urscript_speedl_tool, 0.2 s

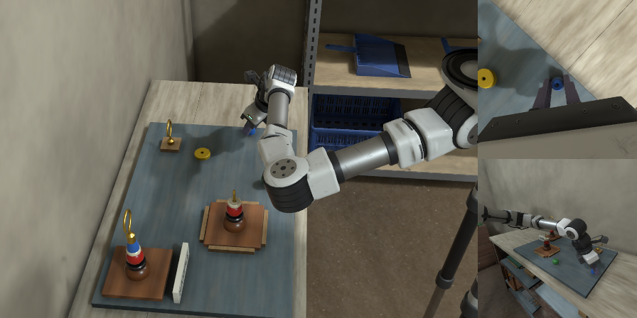R 24 1003 1199, -32 91 28, 65 -1 76, 24. Base. Camera 1045, -1 68 73, 100 1 0

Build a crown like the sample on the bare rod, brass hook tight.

speedl(in_tool([-0.003, -0.075, -0.112, 0.06, 0.00, -0.12]), a=5)
rq_move(255)
set_base([0.000, 0.000, 0.00])
